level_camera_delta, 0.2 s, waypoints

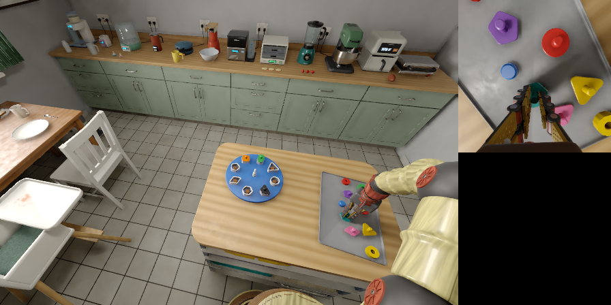R 574 879 375, 0 100 0, 67 0 -75, 14. Base. Camera 916, 0 75 66, 100 0 0

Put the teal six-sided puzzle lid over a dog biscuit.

R500493500500500500494 B500500500
